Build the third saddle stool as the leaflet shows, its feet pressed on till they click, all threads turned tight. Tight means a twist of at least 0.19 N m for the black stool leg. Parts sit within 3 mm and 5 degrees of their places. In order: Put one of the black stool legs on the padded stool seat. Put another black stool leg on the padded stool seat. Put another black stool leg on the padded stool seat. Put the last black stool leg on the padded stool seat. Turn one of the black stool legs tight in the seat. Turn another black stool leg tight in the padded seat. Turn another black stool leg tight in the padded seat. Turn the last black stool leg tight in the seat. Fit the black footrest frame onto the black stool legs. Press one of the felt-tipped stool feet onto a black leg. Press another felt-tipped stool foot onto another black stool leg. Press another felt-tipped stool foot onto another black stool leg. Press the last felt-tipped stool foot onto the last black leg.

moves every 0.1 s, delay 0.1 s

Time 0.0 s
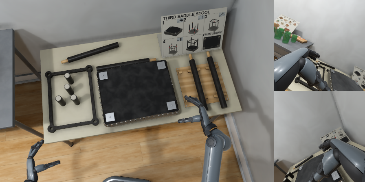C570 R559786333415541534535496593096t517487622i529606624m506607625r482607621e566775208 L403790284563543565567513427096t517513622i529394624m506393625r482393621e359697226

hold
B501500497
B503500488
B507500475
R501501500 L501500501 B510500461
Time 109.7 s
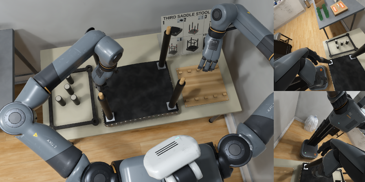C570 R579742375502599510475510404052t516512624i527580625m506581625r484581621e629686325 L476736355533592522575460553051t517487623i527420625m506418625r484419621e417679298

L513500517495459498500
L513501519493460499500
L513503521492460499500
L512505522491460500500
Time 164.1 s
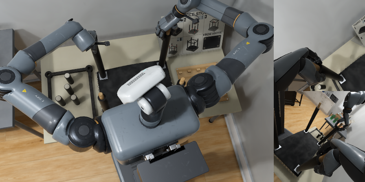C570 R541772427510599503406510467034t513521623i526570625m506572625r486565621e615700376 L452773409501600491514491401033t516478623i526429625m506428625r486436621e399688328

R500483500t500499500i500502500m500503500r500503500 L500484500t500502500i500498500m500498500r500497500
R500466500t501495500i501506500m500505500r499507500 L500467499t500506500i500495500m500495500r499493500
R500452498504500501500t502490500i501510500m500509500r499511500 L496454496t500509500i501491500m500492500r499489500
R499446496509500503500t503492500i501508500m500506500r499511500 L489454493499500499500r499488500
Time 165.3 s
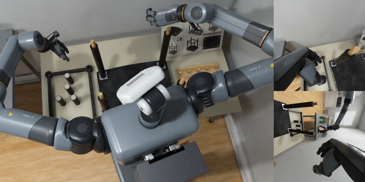C570 R523720419474557578407507464035t517523623i526574625m506575624r485575621e626676340 L417768395553580472533450420042t517483624i526424625m506423624r485424621e388693303

R473486494515495509500t500496500i500501500m500500501 L474516492492485489500t500499500m500501500
R474488494513495508500 L476515493493486490500t500496500i500503500m500502500e499506498
R477493494510497506500 L481512494495488493500t500501500i500501500m500501500e499504498
R480497495507498504500 L485509496497491496500i500499500
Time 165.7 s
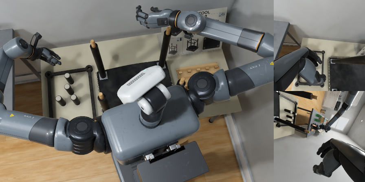C570 R512714417463535586409504459037t517521623i526574625m506574625r485575621e628681343 L407775391571567478540436435036t517479624i526427625m506426624r485426621e387697301

R482499496505498503500 L486509496497492497500
R483499496504497502500m500500499 L488509496497492497500i500499500
R483499496504497503500 L487508497497492497500
R484500496505498503500 L487508496497492496500
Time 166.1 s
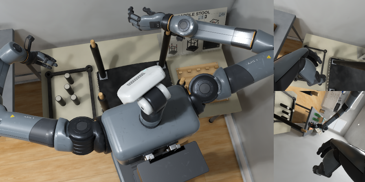C570 R503713415459526587410503457038t517520623i526574625m506574624r485575621e625684353 L400779390577562485545430444038t517481624i526426625m506426624r485426621e387700300

R484500496505498503500 L487508496497492496500
R473505493504497503500e477474527 L477515495495486497500
R455513489503496504500 L462525492493476498500
R442524486501497502500 L452532492492470503500
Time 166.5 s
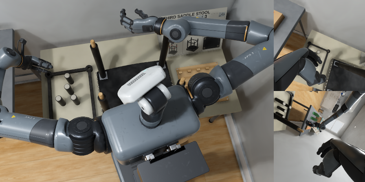C570 R495713413455519587411501454038t517520623i526574625m506574624r485575621e621680359 L393783389582558495550425457038t517481624i526426625m506426624r485426621e386702300

R441534485496498499500e421459552 L449536494491470510500
R447539484490500497500e422477542 L455534497491473519500
R454542482487501495500e425489533 L464530500490477528500
R460545481484502494500e429499525 L474526503489482532500
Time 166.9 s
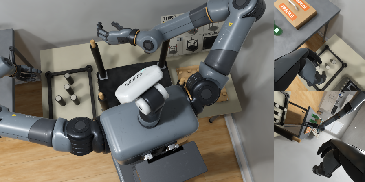C570 R467731405454530584412499452038t517520623i526574625m506574624r485575621e581661384 L369801387560577520579439498038t517481624i526426625m506426624r485426621e387703303

R462548481482504493500 L482523506489488532500
R462551482480505491500 L488521506490493528500e515493543
R464552481478506489500 L493518505491495523500e517496540
R467553479476506489500 L497512503494497516500
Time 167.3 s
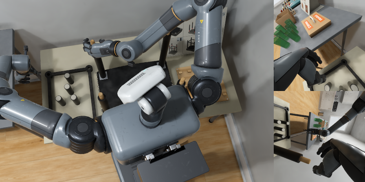C570 R454750398464554576409497458038t517520623i526574625m506574624r485575621e560663390 L363810388526596514595472514038t517481624i526426625m506426624r485426621e391701316

R470553479475507489500e450522502 L500504501497499508500
R472555479474508488500
R473555478474509487500
R476556479473509486500
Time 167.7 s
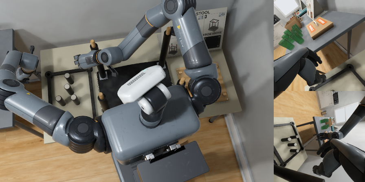C570 R440778388487586550404502471038t517520623i526574625m506574624r485575621e532674389 L362812389515598511597483517038t517481624i526426625m506426624r485426621e394701323

R479556481472510485500
R482552484474510486500
R485546485476509487500
R489538488482507491500
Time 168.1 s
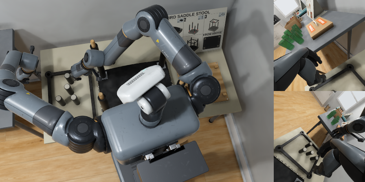C570 R434802380513598513403516482038t517520623i526574625m506574624r485575621e511685379 L362812389515598511597483517038t517481624i526426625m506426624r485426621e394701323

R492531490490504495500e481528487
R497522494496502498500
R500510498 L501499501
hold
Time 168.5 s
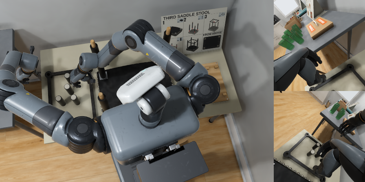C570 R432812376519598503403519484038t517520623i526574625m506574624r485575621e505694375 L362812389515598511597483517038t517481624i526426625m506426624r485426621e394701323

hold
hold
hold
hold
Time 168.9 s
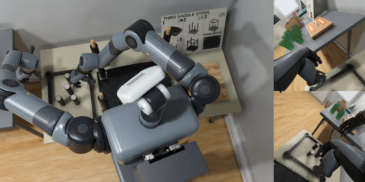C570 R432812376518598503403519484038t517520623i526574625m506574624r485575621e505694376 L362812389515598511597483517038t517481624i526426625m506426624r485426621e394701323

R501500502 L500501501
hold
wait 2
R500501500 L500501500
R500505500e500506500 L500505500e500505501
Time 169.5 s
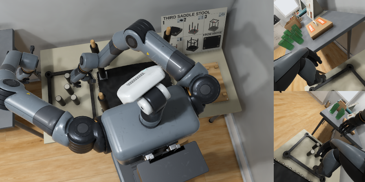C570 R432812377518598503403519484038t517520623i526574625m506574624r485575621e506694376 L362812389515598511597483517038t517481624i526426625m506426624r485426621e394701324

R500511499e500511500 L500511500e500511500
R500516500e500516500 L500516500e500516500
R500520500e500520500 L499520500e500519501
R501525500e500525501 L500525500e501524501
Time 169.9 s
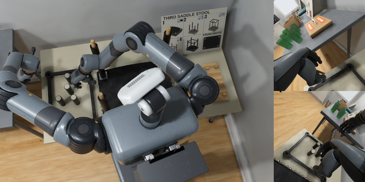C570 R432817377518598503403518484038t517520623i526574625m506574624r485575621e506701376 L362818389515598511597483517038t517481624i526426625m506426624r485426621e395708324

R500524500e500524500 L500524500e500523501
R500522500e500523500 L500522500e500522500
R500521499e500521500 L500520500e500521499
R500519500e500519500 L500519499e500519499
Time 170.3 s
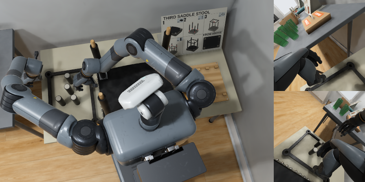C570 R432828377518598503403519484038t517520623i526574625m506574624r485575621e506711376 L362829389515598511597483517038t517481624i526426625m506426624r485426621e395718324

R500518500e500518500 L500518499e500518500
R500518500e500518500 L500517500e500517500
R501516500e500517500 L501516501e500516500
R500518500e501518500 L501518501e500519499
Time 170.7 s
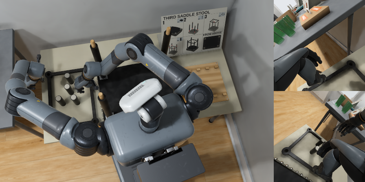C570 R432836377518598503403519484038t517520623i526574625m506574624r485575621e506719376 L361837389515598511597483517038t517481624i526426625m506426624r485426621e395726324

R500522500e500522500 L500522500e500522500
R500520499e500520500 L499520499e500519500
R500518500e500518500 L500518500e500518500
R500519500e500519500 L501519500e500520499
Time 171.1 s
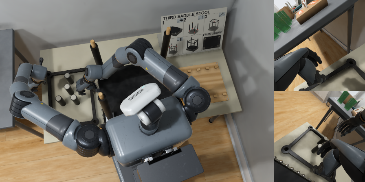C570 R432845377518598503403519484038t517520623i526574625m506574624r485575621e506727376 L361845389515598511597483517038t517481624i526426625m506426624r485426621e395735324

R501517500e500517500 L501517499e500517500
R500518500e500518500 L500517500e500517500
R500518500e500519500 L500518501e500518500
R500519500e500520500 L500520499e500520500
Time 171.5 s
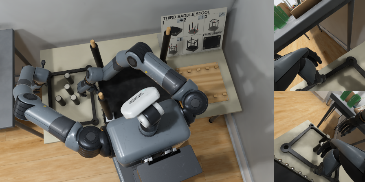C570 R432853377518598503403519484038t517520623i526574625m506574624r485575621e506736376 L362853389515598511597483517038t517481624i526426625m506426624r485426621e395743324

R500520500e500521500 L500521500e500521499
R500520500e500520500 L500520500e500522498
R500516500e500517500 L500516500e499518498
R500510500e500511500 L500510500e500512498
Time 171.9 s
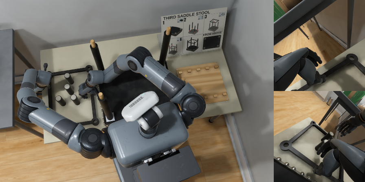C570 R432860377518598503403519484038t517520623i526574625m506574624r485575621e506742376 L362861389515598511597483517038t517481624i526426625m506426624r485426621e395750324

R501505500e500506500 L500505500
hold
hold
R500504499 L500503501500501500500
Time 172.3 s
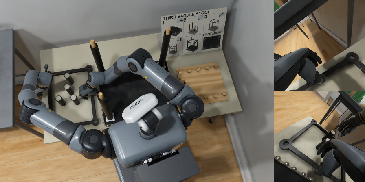C570 R432863377518598503403519484038t517520623i526574625m506574624r485575621e506745376 L361864389515598511597483517038t517481624i526426625m506426624r485426621e394753323

R500509499499500500500 L500507501
R501511499 L500510501500501500500
R501511499 L501510501
R500510499 L501508501
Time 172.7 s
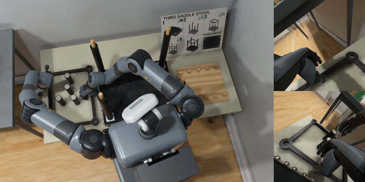C570 R432867376518598502403518484038t517520623i526574625m506574624r485575621e506749376 L361867389516598510597483516038t517481624i526426625m506426624r485426621e395756325

R500507500e501509502 L500505501500500501500
R500505500e503506503 L500504500
R500503501e502504502 L500503499
Re501502501
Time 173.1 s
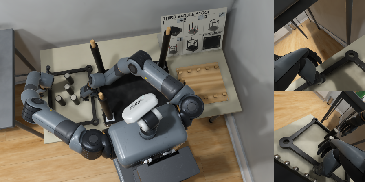C570 R432869376518598503403518484038t517520623i526574625m506574624r485575621e506752377 L362869390515598510597484516038t517481624i526426625m506426624r485426621e395757326

hold
R500500500
hold
L500500501
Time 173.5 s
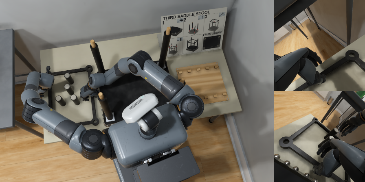C570 R432870376518598502403518484038t517520623i526574625m506574624r485575621e506752377 L362869389515598510597484516038t517481624i526426625m506426624r485426621e395757326

hold
R500501499 L500501500
R501504493502500500500 L500505501
R502508487504499501500 L500509503
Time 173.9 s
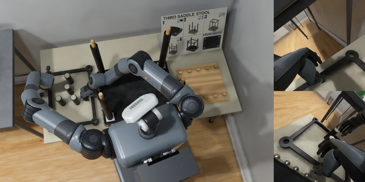C570 R432870376518598503403518484038t517520623i526574625m506574624r485575621e506752377 L361870390515598510597484516038t517481624i526426625m506426624r485426621e396758326

R502511485505499502500 L500512503501500500500
R502513485505499502500 L500515503501500501500
R501515485504499502500 L500516503501500501500
R501516486504499502500 L499517503501500501500
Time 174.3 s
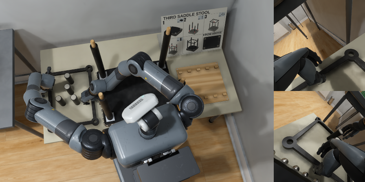C570 R432875370516598510403517484038t517520623i526574625m506574624r485575621e506756377 L361876391514598511598484515038t517481624i526426625m506426624r485426621e398764328

R501515491 L499517502
R501514496t500502500i500497500m500498500r500496499 L500516500t500497500i500503500m500502500r500503500
R500512500t500504500i500495500m500496500r501494499 L500513500t500495500i500505500m500505500r500505500
R500510500 L500510500i500505500r500505500
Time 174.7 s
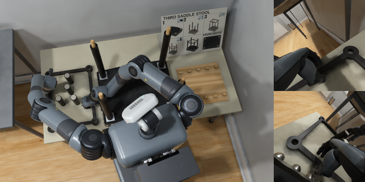C570 R433881367514598513403516484036t517521623i526573625m506573624r485572621e506763376 L361883392514598512598485515035t517479624i526427625m506427624r485427621e400770330

R500505500t500503500i500495500m500496500r500496500 L501506500t500496500i499505500m500505500r500505500
Rt500503500i500495500m500496500r500496500 Lt500496500i499505500m500505500r500505500
R500500500i500495500m500496500r500496500 Lt500496500i499505500m500505500r500505500
Rt500503500i500495500m500496500r500496500 Lt500496500i499506500m500505500r500505500
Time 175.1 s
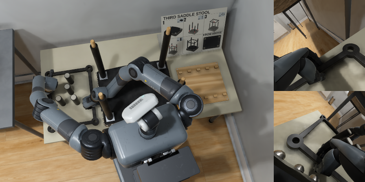C570 R433883367514598513403516484026t517525623i525566625m506568624r486566621e506764376 L361885392514598512598485515024t517474624i525434625m506433624r486434621e400771330

Rt500503500i500499500m500496500r500496500 Lt500496500i499506500m500505500r500505500
Rt500503500i500501500m500496500r500496500 Lt500496500i499506500m500505500r500505500
Rt500504500m500496500r500496500 Lt500499500i500502500m500501500r501506500
Rm500496500r500496500 Lt501486496i499508497m500502499r500502499
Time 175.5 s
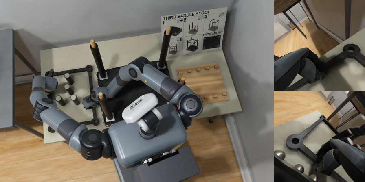C570 R433883367514598513403516484020t517527623i525565625m506563624r486562621e506764376 L361885392514598512598485515017t517473624i525439626m506438625r486439621e400771330

Rt500501500i500499500m500501500r500501500 Lt503472490i499515494m500506497r500505498
Rt501513497i499492498m500497499r500498499 Lt504463483i498520491m500509495r500506498
Rt503526491i499485495m500494497r500496499 Lt505465484m500509496r500505498
Rt504534485i499482492m500490495r500495498 Lt505464484i498521491m500510496r500506498
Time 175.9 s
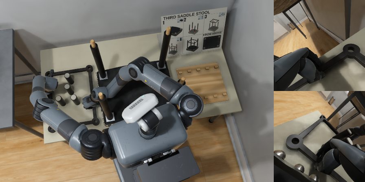C570 R433883367514598513403516484016t517529623i525562624m506562624r486561621e506764376 L361885392513598512598485515014t516470623i525440625m506439624r486439621e400771330

Ri499483493r500495498
R500497500t504533486i499482494m500489496r500494498 L500497500
R500492500r500495498e499492500 L500492500e500492501
R500486501i499482493e499486499 L500486500e500486501
R501482500t504533485e499482499 L501481500e500482500
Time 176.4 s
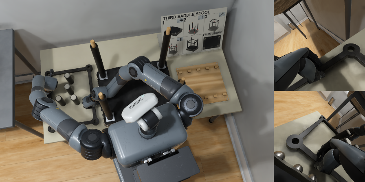C570 R432880367514598513403516484014t517531623i525561624m506562624r486561620e506761376 L361882392513598512598485515014t516470623i525440625m506439624r486439621e400768330

R501478500e499478499 L501477499e499478499
R500474500e499474500 L500473499e498474498
R500475500e499475500 L500474500e498475499
R501481499e499481499 L500481500e500481500
